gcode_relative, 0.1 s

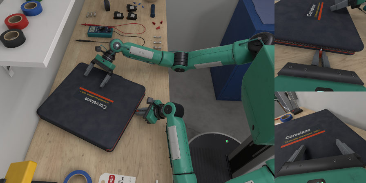R 850 -205 971, 51 68 -53, 80 -60 0, 110. L 607 -53 917, 73 -29 -62, -39 -92 -2, 10. Camera 588 469 1810, 3 -59 -81, -100 -6 0

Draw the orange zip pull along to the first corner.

T2 G91 G1 X-7.3 Y-17.5 Z-1.0 A0.0 B0.0 C0.0 S0.3
